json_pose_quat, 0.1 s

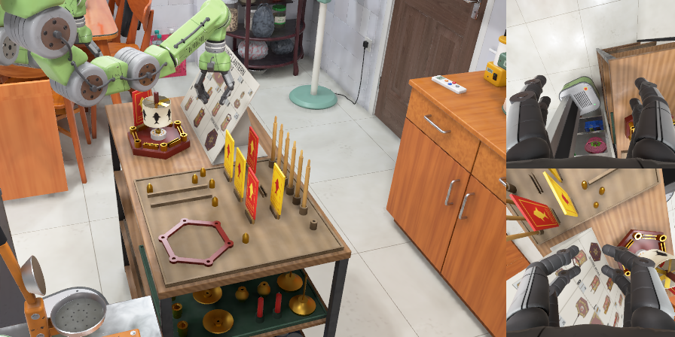R 594 -69 224, -5 -7 -100, -78 63 0, 33, tips 18 -24 147, 18 25 147, -18 25 147, -18 -25 147. L 374 468 169, 0 0 -100, 89 -46 0, 126, tips 18 74 147, 18 -74 147, -18 -74 147, -18 74 147. Base. Camera -231 -1422 1028, 49 67 -56, 82 -56 4
{"right": {"position": [0.594, -0.069, 0.224], "rotation": [0.039, 0.429, -0.902, 0.020], "gripper": 0.033, "thumb": [0.018, -0.024, 0.147], "index": [0.018, 0.025, 0.147], "middle": [-0.018, 0.025, 0.147], "ring": [-0.018, -0.025, 0.147]}, "left": {"position": [0.374, 0.468, 0.169], "rotation": [0.001, 0.854, 0.520, -0.002], "gripper": 0.126, "thumb": [0.018, 0.074, 0.147], "index": [0.018, -0.074, 0.147], "middle": [-0.018, -0.074, 0.147], "ring": [-0.018, 0.074, 0.147]}, "base": [0.000, 0.000, 0.000]}

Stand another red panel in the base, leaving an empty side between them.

{"right": {"position": [0.608, -0.118, 0.213], "rotation": [0.046, 0.495, -0.867, 0.027], "gripper": 0.034}, "left": {"position": [0.373, 0.468, 0.169], "rotation": [0.000, 0.854, 0.520, -0.002]}}
